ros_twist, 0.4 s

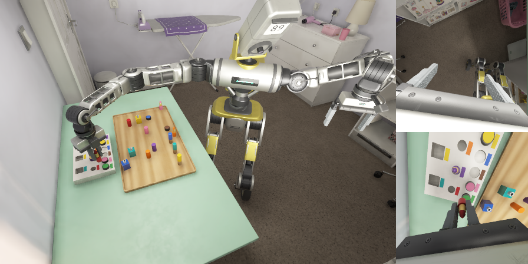R 475 -559 109, 0 1 -100, -90 44 1, 19. L 283 372 297, 0 0 -100, 0 -100 0, 110. Base. Camera 974 -52 781, -73 -13 -67, -19 98 3

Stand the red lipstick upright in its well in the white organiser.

right_twist: {linear: {x: 0.026, y: -0.074, z: -0.075}, angular: {x: 0.00, y: 0.00, z: 0.00}}
right_gripper: {position: 0.000}
left_twist: {linear: {x: 0.000, y: 0.000, z: 0.000}, angular: {x: 0.00, y: 0.00, z: 0.00}}
left_gripper: {position: 0.110}
cmd_vel: {linear: {x: 0.000, y: 0.000}, angular: {z: 0.000}}
